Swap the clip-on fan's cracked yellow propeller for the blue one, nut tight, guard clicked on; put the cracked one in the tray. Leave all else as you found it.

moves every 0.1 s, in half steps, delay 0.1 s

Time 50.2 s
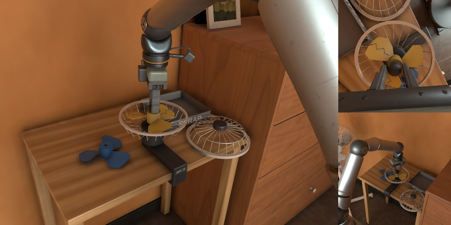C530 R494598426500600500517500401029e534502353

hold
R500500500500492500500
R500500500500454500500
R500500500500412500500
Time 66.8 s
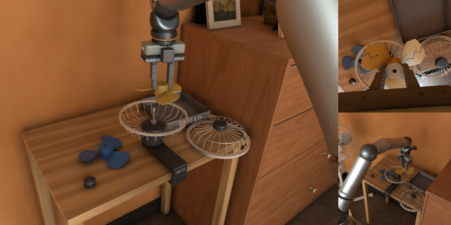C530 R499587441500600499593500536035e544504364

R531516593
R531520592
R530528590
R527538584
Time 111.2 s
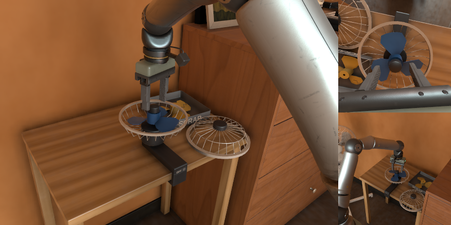C530 R495593426500600500443500418063e526504347

R575504522500416500500
R590524527500410500500
R596534528500408500500
R596538528500406500500
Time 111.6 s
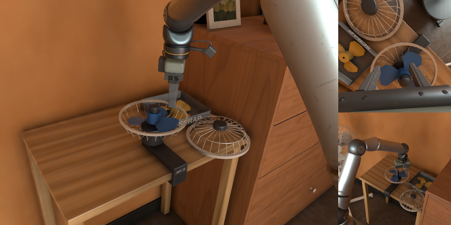C530 R510594431500600500499500400063e536500351

R597538530500406500500
R592540527500406500500
R583540525500406500500
R570536521500410500500
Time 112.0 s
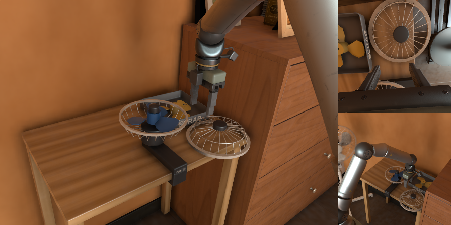C530 R532602437500600500565500424063e547500359

R557532516500414500500
R541530511500430500500
R526528507500454500500
R511518504500476500500
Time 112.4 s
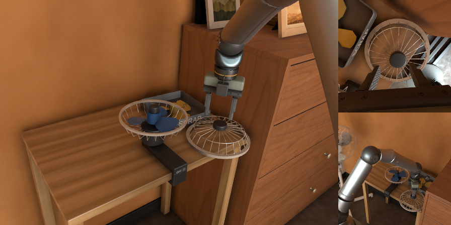C530 R545610441500600500597500477063e556501366

R504506501
R500500500502498500500
hold
hold
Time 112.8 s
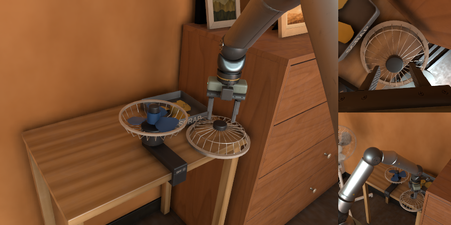C530 R546612441500600500599500488063e557502367

R498504500
R498512500
R500520500
R500526500
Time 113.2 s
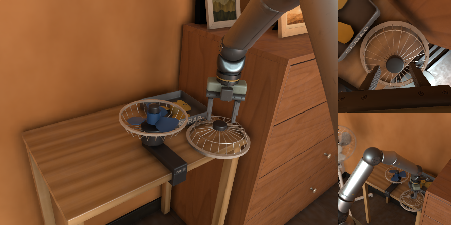C530 R546613441500600500599500488063e557503368

R500524500
R500518500
R500508500
R500504500
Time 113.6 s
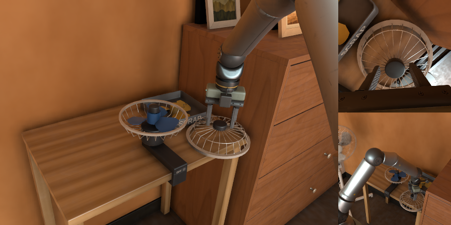C530 R546618441500600500599500488063e556504370

R500500500500500500460
R500500500500500500460
R500500500500500500460
R500500500500500500490
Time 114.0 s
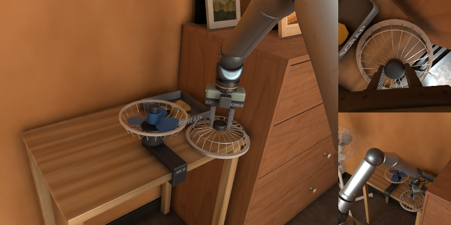C530 R546619441500600500599500488041e556505370

R500500500500500500490
R500500500500500500490
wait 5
R500478500
R500454500
R500428500
R500410500
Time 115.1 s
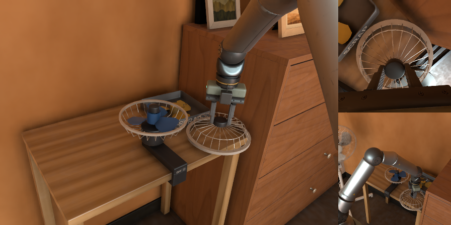C530 R546614441500600501599500488041e556503368

R500400500
R498404500
R487418497
R471432490
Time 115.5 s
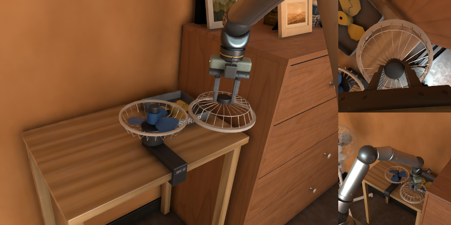C530 R546593441500600500599500488041e559496360

R445450484
R421464479
R408478473
R406486472
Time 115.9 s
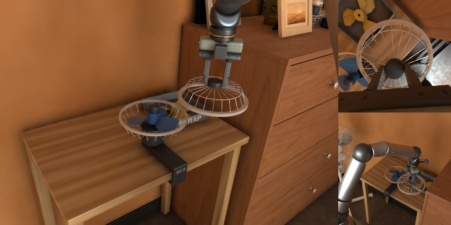C530 R534581438500600500599500488041e556494355

R403492470
R403496470
R408500473
R415506476
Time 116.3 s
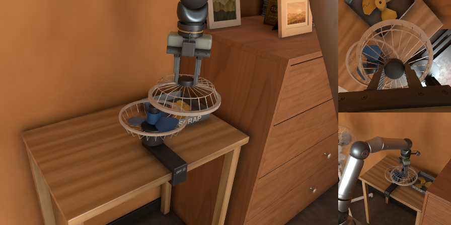C530 R513579431500600500599500488041e549495352

R428516479
R443528482
R465536489
R483536496
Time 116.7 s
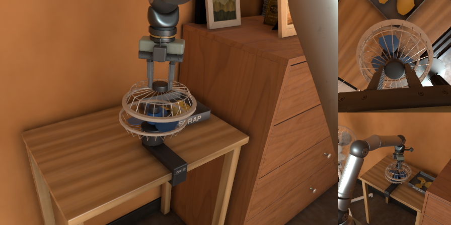C530 R497583427500600500599500488041e542498353

R493528497
R498520498
hold
hold
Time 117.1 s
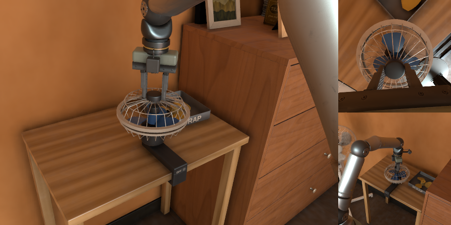C530 R494589426500600500599500488041e540499354

hold
R502504500
R502508500
R502508500
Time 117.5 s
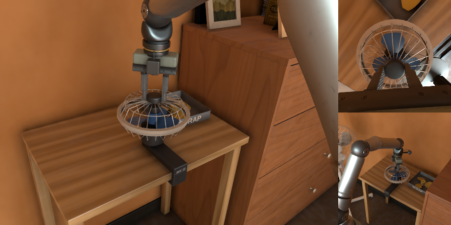C530 R494590426500600500599500488041e540499354

R500508500
R500512500
R502514500
R500518500
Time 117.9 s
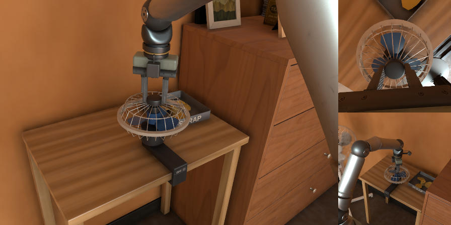C530 R495592426500600500599500488041e540500355

R500524500
R500530500
R500534500
R502536500
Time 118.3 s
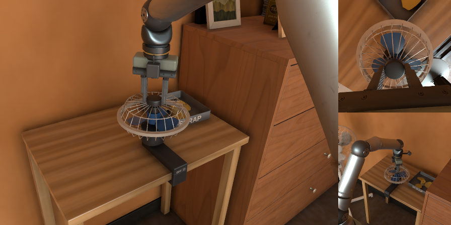C530 R494592426500600501599500488041e540500355

R502538500
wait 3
R502526500
R502516500
R502508500
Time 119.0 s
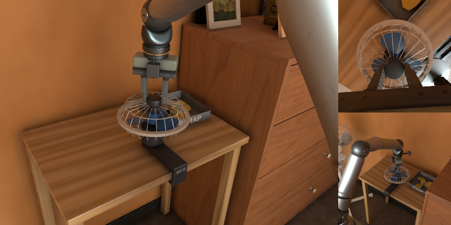C530 R494592426500600501599500488041e540500355

R502500500
R502498500
R502496500
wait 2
R502498500
R502500500498500500521
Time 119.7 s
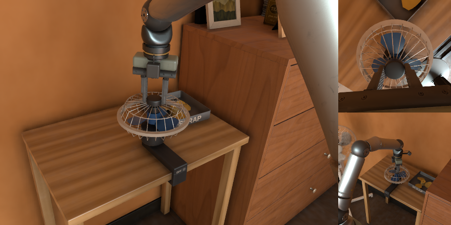C530 R494592426500600501599500488041e540500354

hold
hold
hold
R500498500500500498525
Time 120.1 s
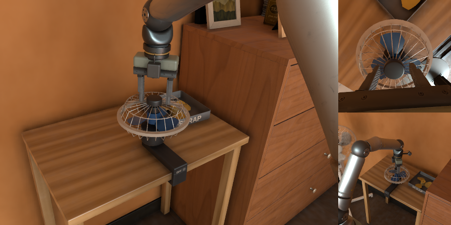C530 R495592426500600500599500488062e540500355

R500486500
R500468500500500500500
R503446495
R508432488
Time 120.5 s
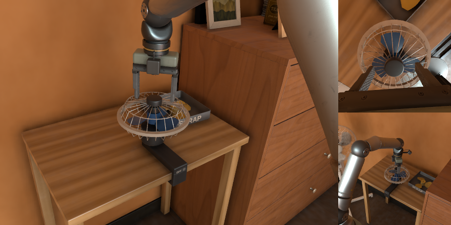C530 R495588426500600500599500488087e540499354

R513432483
R516446478
R516462478
R512474481
